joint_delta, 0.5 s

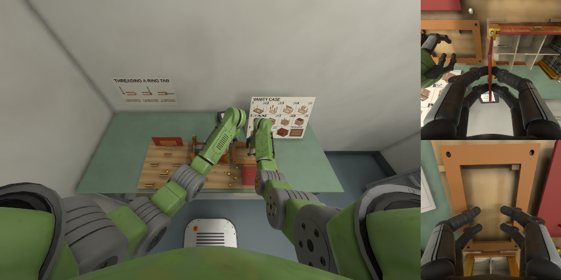R joints 8 26 1 65 143 113 -46, 566 -268 65, -1 0 -100, -100 0 1, 34, tips 18 -25 146, 18 25 147, -18 25 146, -18 -25 146. L joints -35 17 36 54 135 114 85, 565 -106 207, 26 -3 -96, 2 100 -3, 0, tips 18 6 146, 18 -8 146, -18 -8 146, -18 7 146. Torso joints 840. Base. Head 0 56. Camera 106 -2 874, 56 0 -83, 0 -100 0

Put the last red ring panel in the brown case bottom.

Rt500500500i500501500m500500500r500500500 L501513428487551400558500t500475484i500535476m500536476r500464475 B500500500 E501500
